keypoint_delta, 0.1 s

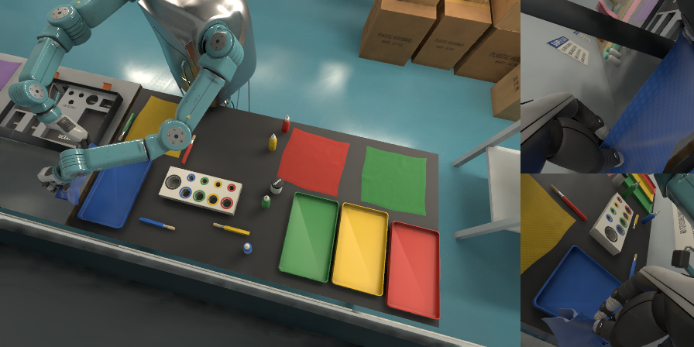R -611 843 456, -27 96 -6, 84 21 -50, 0, tips 17 44 122, 21 54 125, 4 44 124. L -651 862 300, -23 94 -24, 97 20 -15, 0, tips 15 -38 125, 22 -52 126, 4 -52 126. Base. Camera 1003, 1 92 38, 100 -2 0

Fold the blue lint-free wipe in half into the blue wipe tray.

R499515500498500501498500501t503531482i498474486m502489493 L498515501500500499500500499t502480493i498512495m500507497 B500500500
